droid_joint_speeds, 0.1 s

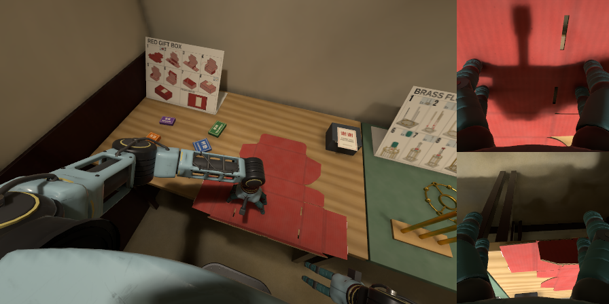R joints 30 78 -96 135 10 -54 -4, 238 -242 809, 26 7 -96, -1 100 7, 112, tips 19 -66 131, 19 66 131, -19 66 131, -19 -66 131. L joints 50 22 -90 85 53 -73 -20, 398 52 774, 1 0 -100, -1 100 0, 112, tips 19 66 131, 19 -66 131, -19 -66 131, -19 64 131. Torso joints 783. Base. Head 20 54. Camera 119 23 1473, 55 20 -81, 34 -94 0

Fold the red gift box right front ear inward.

[0.10, 0.40, 0.07, -0.19, 0.71, 0.53, -0.63, 0.00, 0.000, 0.000, 0.000, 0.000, 0.000, 0.000, 0.000, 0.000, 0.000, 0.000, 0.000, 0.000, 0.00, 0.00, 0.00, 0.00, 0.00, 0.00, 0.00, 0.09, 0.000, 0.000, 0.000, 0.000, 0.000, 0.000, 0.000, 0.000, 0.000, 0.000, 0.000, 0.000, 0.000, 0.000, 0.000, 0.00, 0.00, 0.00]
